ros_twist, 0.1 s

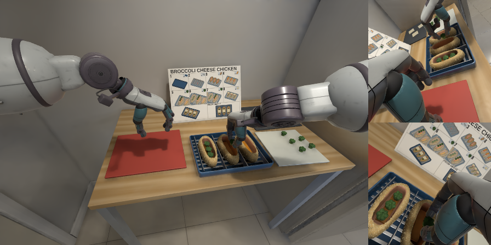R 605 -265 964, 0 0 -100, 100 1 0, 9, tips 21 36 153, 24 77 155, 9 55 81. L 639 36 1029, -1 1 -100, -29 96 1, 67, tips 22 -14 153, 30 -101 155, 6 -102 155. Base. Camera 232 -12 1369, 78 -11 -61, -14 -99 0

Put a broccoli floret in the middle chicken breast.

right_twist: {linear: {x: 0.001, y: 0.004, z: -0.004}, angular: {x: 0.00, y: 0.00, z: 0.00}}
right_gripper: {position: 0.000}
right_thumb: {thumb_x: 0.000, thumb_y: 0.000, thumb_z: 0.000}
right_index: {index_x: 0.000, index_y: 0.000, index_z: 0.000}
right_middle: {middle_x: 0.000, middle_y: 0.000, middle_z: 0.000}
left_twist: {linear: {x: 0.000, y: 0.000, z: 0.000}, angular: {x: 0.00, y: 0.00, z: 0.00}}
left_gripper: {position: 0.068}
left_thumb: {thumb_x: 0.000, thumb_y: 0.000, thumb_z: 0.000}
left_index: {index_x: 0.000, index_y: 0.000, index_z: 0.000}
left_middle: {middle_x: 0.000, middle_y: 0.000, middle_z: 0.000}
cmd_vel: {linear: {x: 0.000, y: 0.000}, angular: {z: 0.00}}
